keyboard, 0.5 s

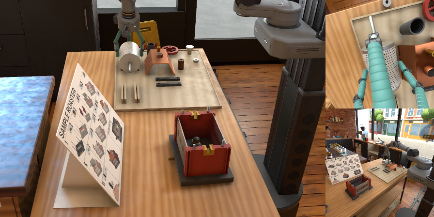R -146 803 1749, -2 98 21, 82 -10 56, 116. Base. Camera 877, 1 54 84, 100 -2 0

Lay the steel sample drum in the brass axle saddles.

> r12 x16
